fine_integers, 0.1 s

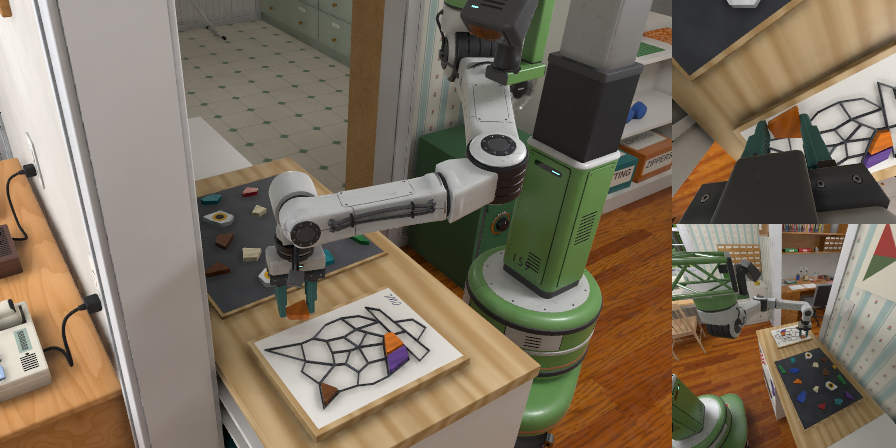R 840 162 72, -1 0 -100, -95 31 0, 41. Base. Camera 1259 920 818, -46 -70 -55, -84 54 3
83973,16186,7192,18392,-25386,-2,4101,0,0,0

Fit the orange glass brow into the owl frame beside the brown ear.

85219,21509,7050,13119,-28558,31,3523,-2,0,0
